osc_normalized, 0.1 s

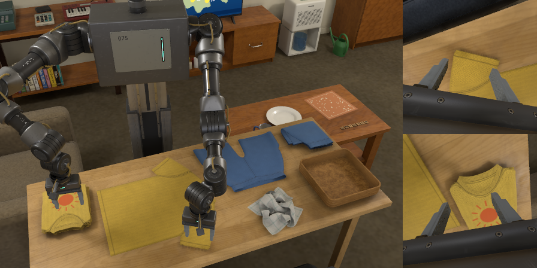R 484 -311 917, 0 0 -100, 6 -100 0, 76. L 642 141 851, 0 0 -100, -33 -94 0, 77. Base. Camera 1495 19 2037, -76 11 -64, 15 99 0

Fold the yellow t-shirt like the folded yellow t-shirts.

[0.060, 0.070, -0.020, 0.000, -0.006, 0.020, -0.24, -0.001, -0.001, -0.015, 0.004, 0.003, -0.001, -0.23, 0.000, 0.000, 0.000]
